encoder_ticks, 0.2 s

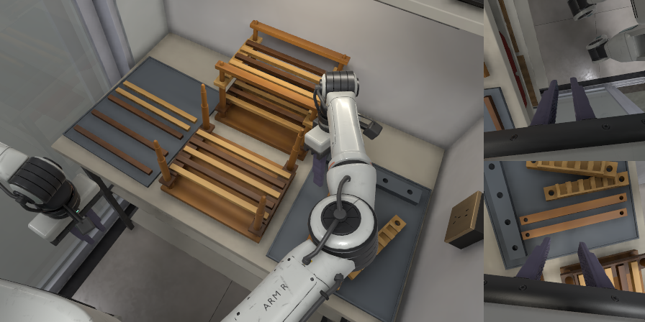R joints 102 37 -118 48 -79 92 -44, 564 -441 127, -15 -18 -97, -79 61 1, 53. L joints 106 23 -107 127 -84 73 -8, 300 61 97, 0 0 -100, -95 32 0, 24. Torso joints 341. Base. Camera 127 -294 846, 50 8 -86, 22 -97 4
3213,2467,711,2594,1155,3098,1543,53,3256,2315,832,3491,1094,2880,1954,24,341,0,0,2048

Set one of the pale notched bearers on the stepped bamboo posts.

3214,2469,711,2596,1155,3097,1543,53,3256,2312,832,3490,1094,2880,1955,24,341,0,0,2047
